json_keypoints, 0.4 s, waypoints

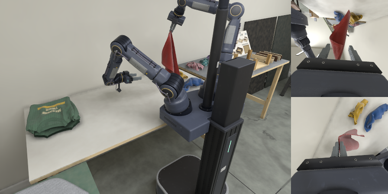R 459 -115 1336, 48 -1 -88, -71 -60 -38, 3. L 458 189 1053, 0 -99 -17, 100 0 1, 61. Base. Camera -612 787 1589, 74 -46 -50, -54 -84 -3
{"right": {"points": [401.7, -114.1, 1441.7, 467.7, -108.4, 1340.9, 451.2, -122.3, 1332.0]}, "left": {"points": [457.8, 307.1, 1073.3, 498.2, 188.8, 1053.1, 417.2, 189.0, 1052.4]}, "base": [0.0, 0.0, 0.000]}

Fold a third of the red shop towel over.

{"right": {"points": [402.4, -117.4, 1441.2, 467.9, -114.7, 1340.3, 451.3, -121.1, 1331.3]}, "left": {"points": [457.8, 307.1, 1073.4, 498.2, 188.8, 1053.0, 417.2, 189.0, 1052.5]}, "base": [0.0, -0.1, 0.000]}
